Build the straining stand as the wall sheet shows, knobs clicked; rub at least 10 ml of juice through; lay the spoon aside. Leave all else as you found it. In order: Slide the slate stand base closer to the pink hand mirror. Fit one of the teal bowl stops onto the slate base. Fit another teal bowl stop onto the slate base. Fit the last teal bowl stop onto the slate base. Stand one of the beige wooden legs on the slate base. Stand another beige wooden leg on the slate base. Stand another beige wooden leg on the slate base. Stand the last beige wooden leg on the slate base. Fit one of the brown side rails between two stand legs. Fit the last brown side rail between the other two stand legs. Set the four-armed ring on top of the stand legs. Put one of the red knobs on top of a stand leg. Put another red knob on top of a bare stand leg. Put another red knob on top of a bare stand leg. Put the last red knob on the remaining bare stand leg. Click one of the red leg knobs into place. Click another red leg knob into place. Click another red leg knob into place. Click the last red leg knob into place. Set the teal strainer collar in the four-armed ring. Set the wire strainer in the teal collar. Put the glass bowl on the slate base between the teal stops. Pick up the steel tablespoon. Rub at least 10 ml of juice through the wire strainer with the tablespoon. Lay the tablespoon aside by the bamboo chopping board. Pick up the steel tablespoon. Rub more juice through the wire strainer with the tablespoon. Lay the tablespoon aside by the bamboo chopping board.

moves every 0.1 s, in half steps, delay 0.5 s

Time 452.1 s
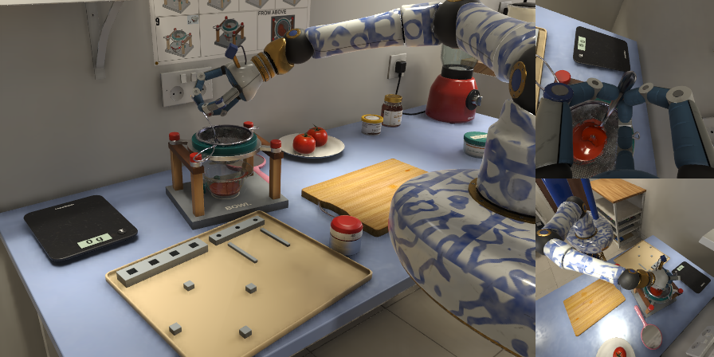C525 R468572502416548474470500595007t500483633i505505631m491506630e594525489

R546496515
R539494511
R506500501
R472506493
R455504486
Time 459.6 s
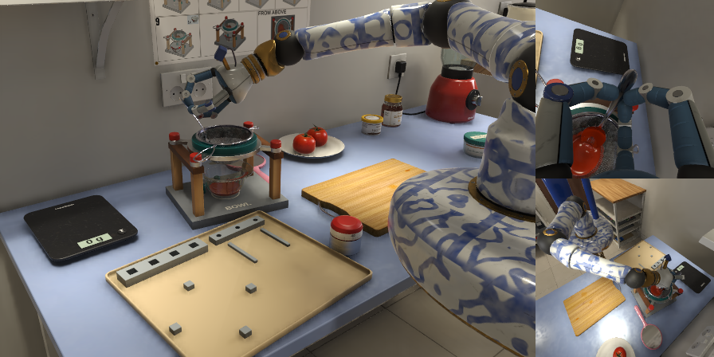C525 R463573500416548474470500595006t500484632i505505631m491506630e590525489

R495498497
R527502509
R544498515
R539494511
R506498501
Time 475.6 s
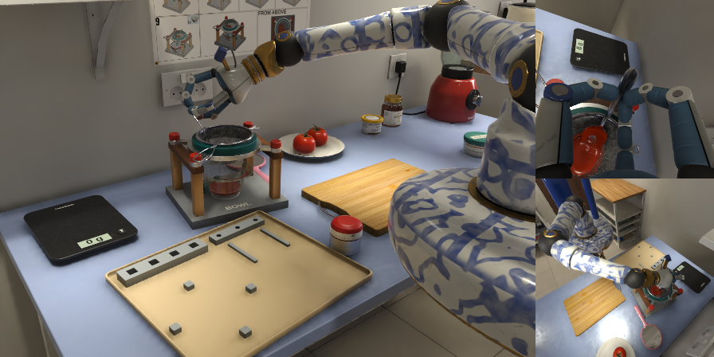C525 R463574500416548474470500595006t500484632i505505631m491506630e590527489

hold
hold
hold
hold
hold
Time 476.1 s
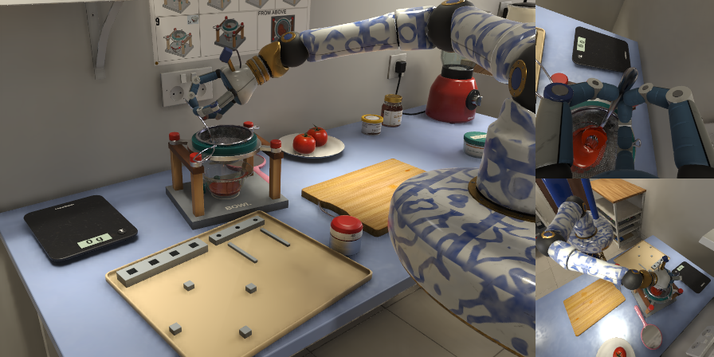C525 R464574500416548473470500595006t500484632i505505631m491506630e591527489

hold
hold
R481498493
R470498489
R493500496
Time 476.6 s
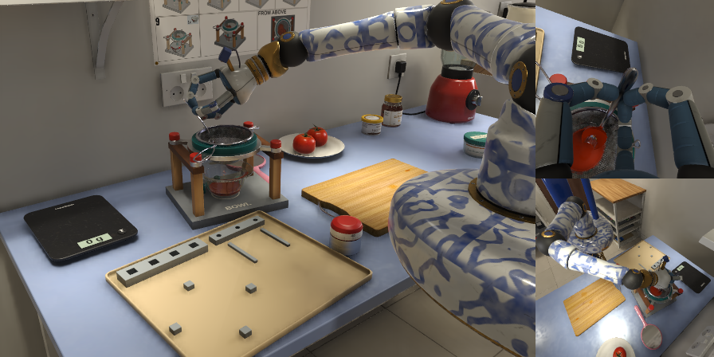C525 R464574501416548474470500595006t500484632i505505631m491506630e591526489

R529502510
R546498516
R539494511
R506498501
R472506493
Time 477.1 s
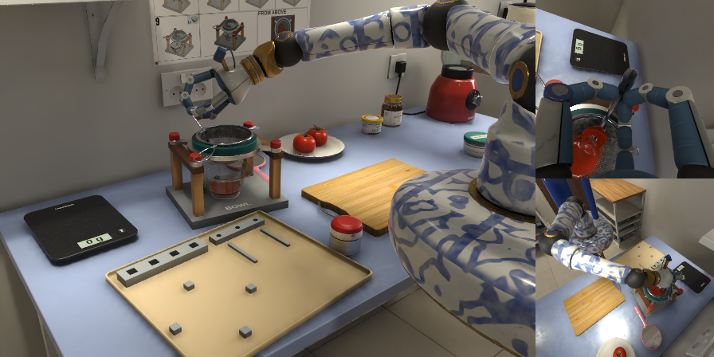C525 R461574499416548473470500595006t500484632i505505631m491506630e588526489

R454504485
R460498486
R495498497
R529502510
R545496514
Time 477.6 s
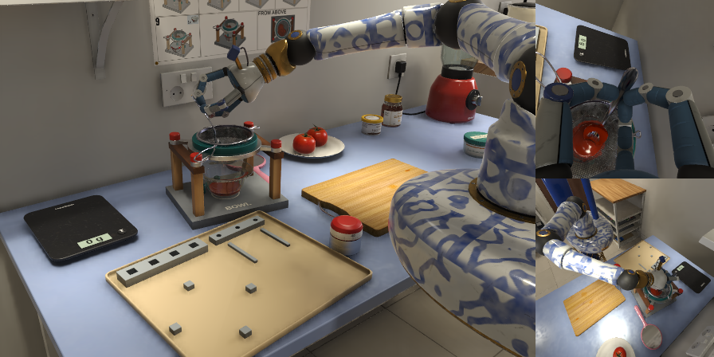C525 R468573501416548474470500595006t500484632i505504631m491506630e594526489

R539492511
R506498501
R472506493e478514500
R455504486e462512499
R462498487
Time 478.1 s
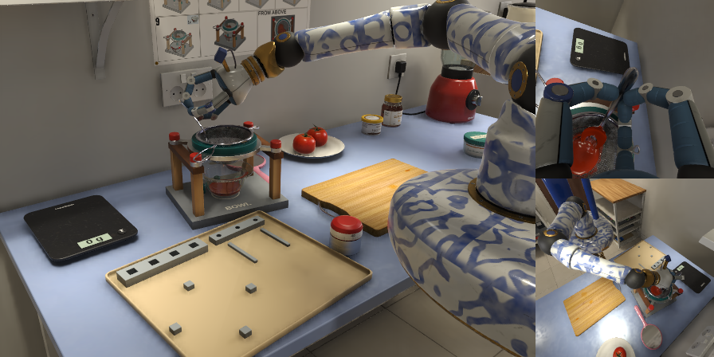C525 R463574500416548474470500595006t500484632i505505631m491506630e590526489

R495498497
R529502510
R545498514
R539494511
R506500501
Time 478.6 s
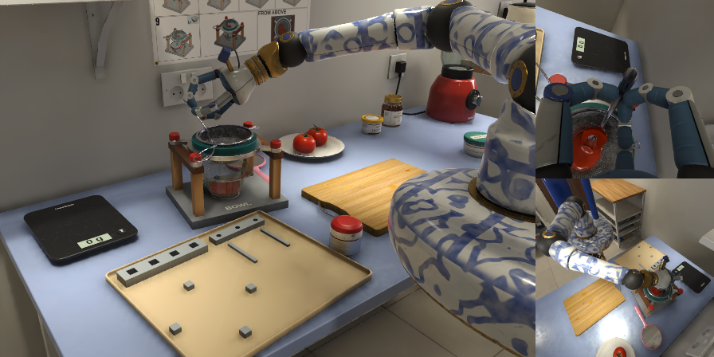C525 R462574500416548473470500595006t500484632i505505631m491506630e590527489

R472506493
R455504486
R460498486
R495498497
R529502510
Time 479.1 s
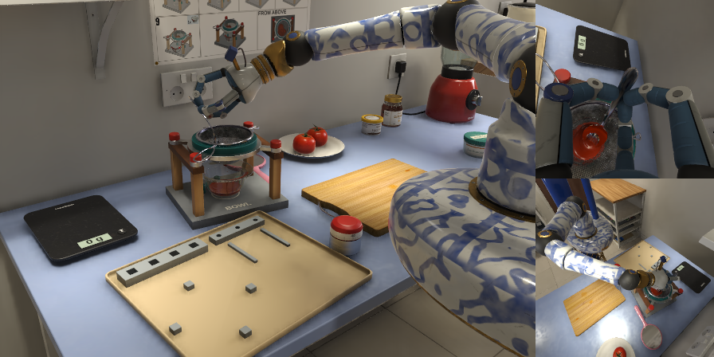C525 R468573502416548474470500595006t500484632i505504631m491506630e594526489

R545498514
R539494511
R505498503
R472506493
R455504486
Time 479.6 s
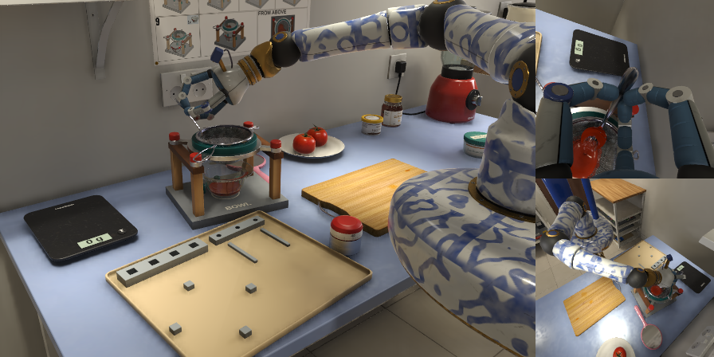C525 R461574499416548473470500595006t500484632i505504631m491505630e588526489

R460496486
R495498497
R529502508
R545496514
R539492511e537506503
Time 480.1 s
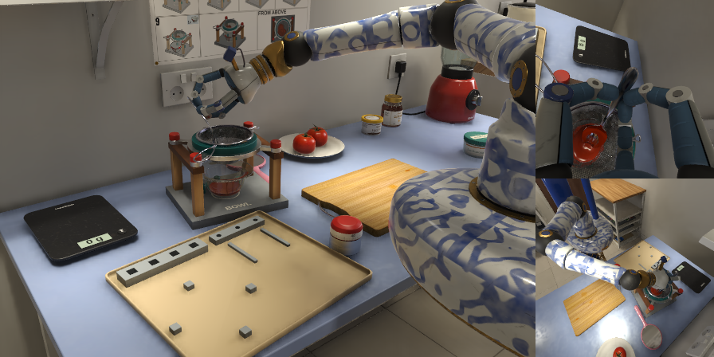C525 R465574501416548473470500595006t500484632i505504631m491506630e592526489

R506500501e506506501
R472506493e473508500
R455504486e461504498
R462498487
R495498497
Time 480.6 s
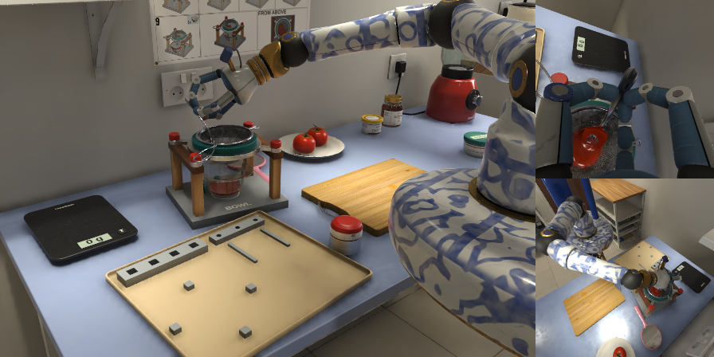C525 R466574501416548474470500595006t500484632i505504631m491506630e592525489

R527502509
R544498515
R539494511
R508498502
R473506491
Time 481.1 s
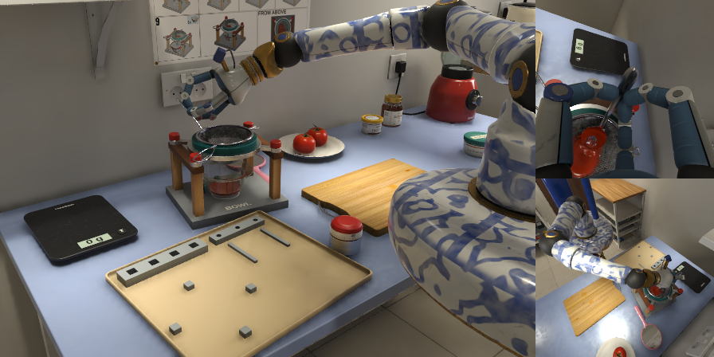C525 R461574499416548473470500595006t500484632i505505631m491506630e588526489

R454504485
R459498488
R495498497
R529502508
R546498515
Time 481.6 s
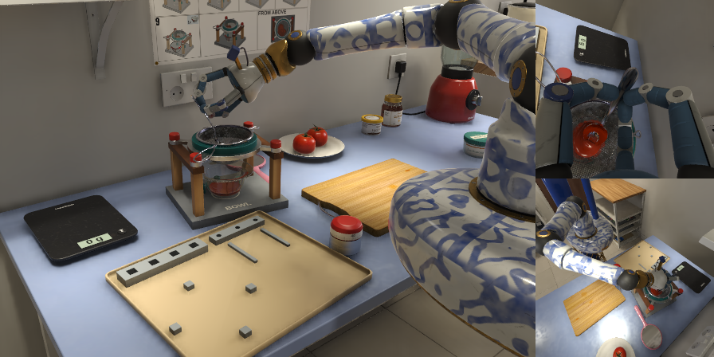C525 R468573501416548474470500595006t500484632i505504631m491506630e594526489

R538494513
R505498503
R473506491
R455504486
R460496486
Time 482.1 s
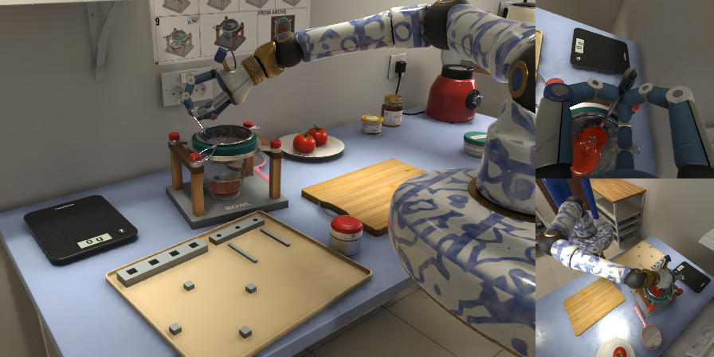C525 R463574500416548474470500595006t500484632i505505631m491506630e590526489

R493498496
R525502508
R527502509
hold
hold
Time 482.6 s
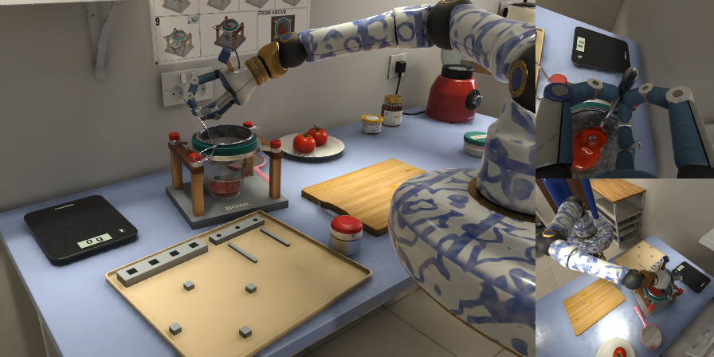C525 R463574500416548473470500595006t500484632i505505631m491506630e589526489

hold
hold
hold
hold
hold
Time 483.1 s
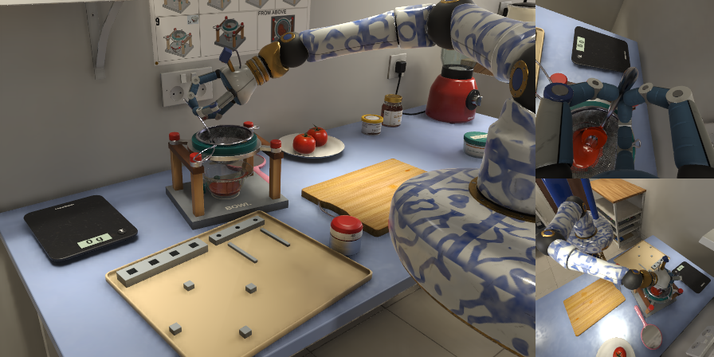C525 R464574501416548474470500595006t500484632i505504631m491506630e591526489

R520496505e521508502
R533494510e532504503
R508500502
R471508490
R454506485
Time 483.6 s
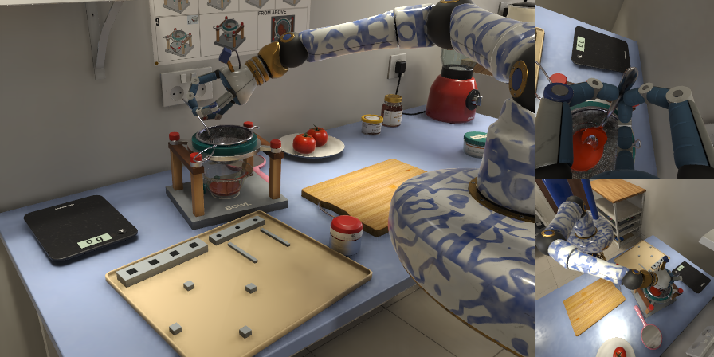C525 R464574501416548474470500595006t500484632i505505631m491506630e591526489

R461496489
R495498497
R529502510
R546496515
R539494511
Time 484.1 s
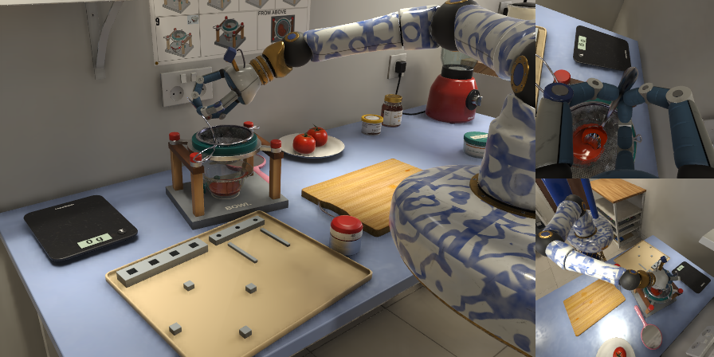C525 R465574501416548473470500595006t500484632i505504631m491506630e592527489

R506500501
R472506493
R455504486
R460496486
R493498496
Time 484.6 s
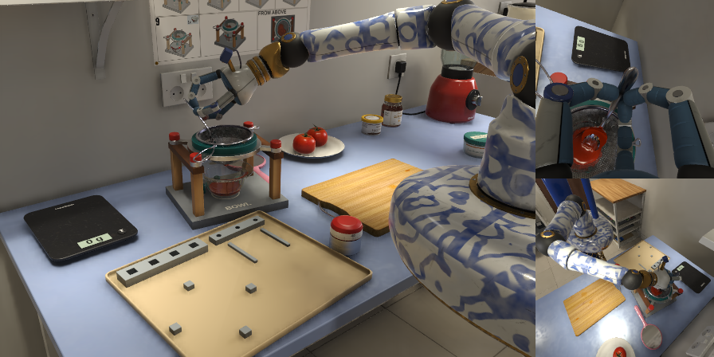C525 R466574501416548474470500595006t500484632i505505631m491506630e593526489

R529502510
R546498515
R539494511
R505498503e506508501
R472506493
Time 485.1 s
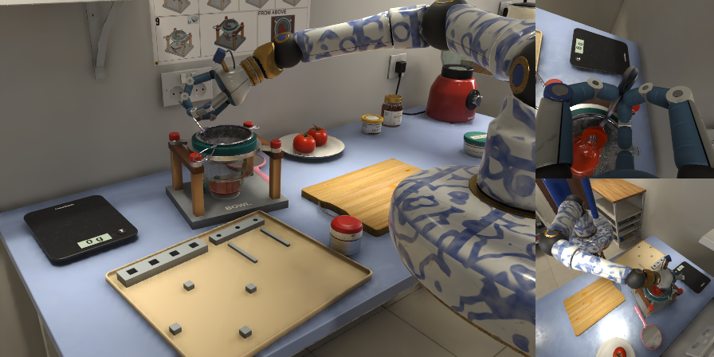C525 R461574499416548473470500595006t500484632i505504631m491506630e587526489

R455504486
R460498486
R495498497
R529502510
R545498514
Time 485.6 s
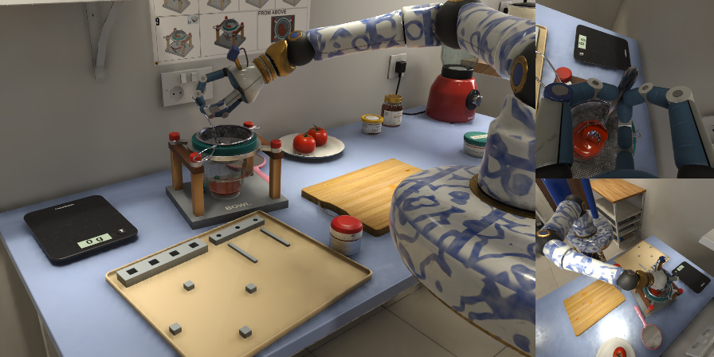C525 R467574501416548474470500595006t500484632i505504631m491506630e594526489

R539494511
R506498501
R473506491
R455504486
R459498488
